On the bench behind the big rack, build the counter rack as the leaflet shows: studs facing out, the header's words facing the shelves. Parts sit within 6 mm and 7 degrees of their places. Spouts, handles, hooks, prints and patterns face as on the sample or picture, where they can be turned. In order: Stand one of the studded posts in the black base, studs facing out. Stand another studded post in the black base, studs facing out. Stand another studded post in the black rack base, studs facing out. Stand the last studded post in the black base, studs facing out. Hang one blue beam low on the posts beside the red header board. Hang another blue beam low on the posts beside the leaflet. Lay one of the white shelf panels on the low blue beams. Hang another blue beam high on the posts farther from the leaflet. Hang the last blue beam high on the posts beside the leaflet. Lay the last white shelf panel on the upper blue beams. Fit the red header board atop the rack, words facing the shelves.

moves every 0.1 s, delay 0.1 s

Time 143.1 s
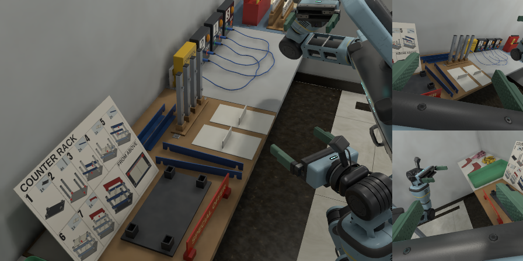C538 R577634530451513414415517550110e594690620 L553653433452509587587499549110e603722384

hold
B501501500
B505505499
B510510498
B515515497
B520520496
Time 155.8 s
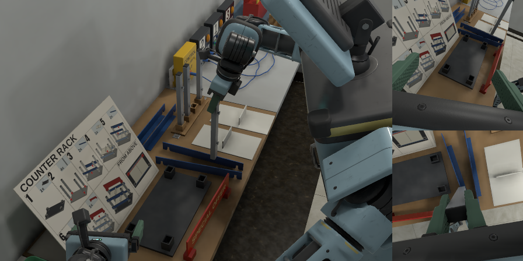C538 R511684504472595513539499592022e540653569 L454683400506541591600501493110e521692348

R482505473e483478480
R489506483e490486487
R494505491e495492493
R497503497e498497497
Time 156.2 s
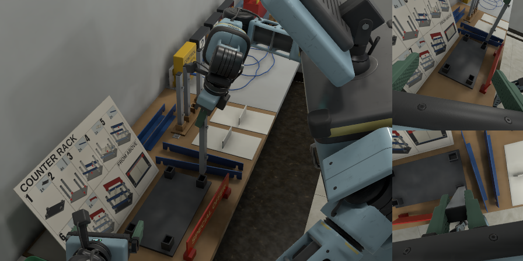C538 R503686491472595513539499592022e531644560 L454683400506541591600501493110e521692348

hold
hold
hold
hold
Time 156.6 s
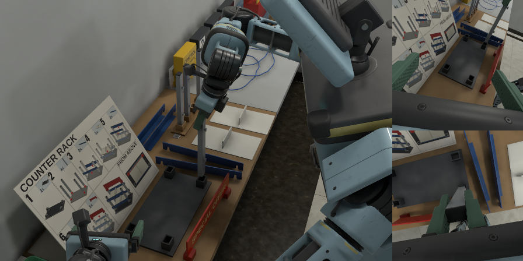C538 R502687491472595512539500592022e531643559 L454683400506541591600501493110e521693348

hold
R500501500500498500500
R500503499
R500505499
R500507500
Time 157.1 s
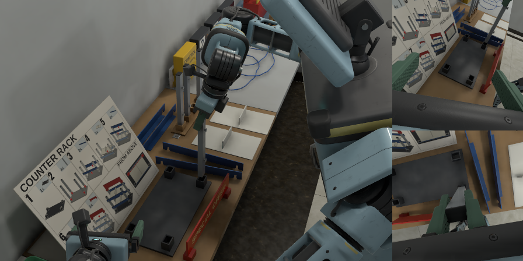C538 R502688491472595512538500593022e531643559 L454683400506541591600501493110e521693348

R501508500
R501510500
R500511500
R500512500
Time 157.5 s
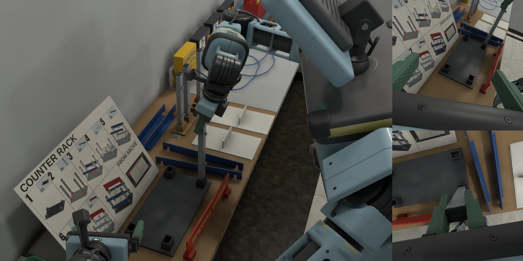C538 R502692491472595512537500593022e531646559 L454683400506541591600501493110e521693348

R500513500
R500513500
R500509500
R500505500
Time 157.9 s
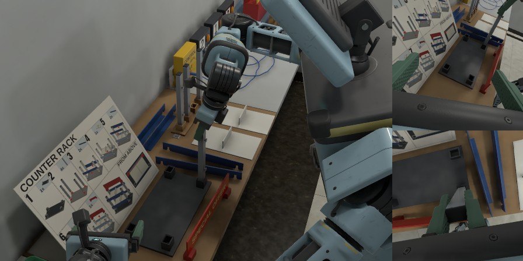C538 R502697491472595512537500593022e531649559 L454683400506541591600501493110e521693348

hold
hold
R500502500500501500520
hold
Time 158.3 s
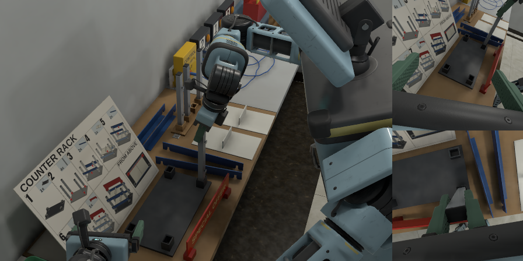C538 R502698490472595512538500593022e531650560 L454683400506541591600501493110e521693348

hold
hold
hold
hold
